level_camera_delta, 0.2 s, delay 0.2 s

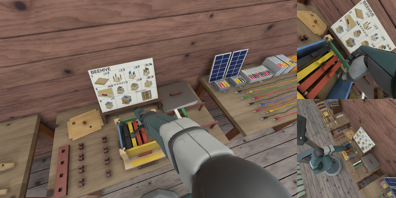R -38 646 333, 8 100 3, -46 0 89, 25, tips 15 19 124, 15 75 125, 6 44 74. Base. Head 70 53. Camera 873, 0 80 61, 100 0 0

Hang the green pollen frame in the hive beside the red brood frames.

R498500499500500500500t500500500i499501501m500500500 B508500496
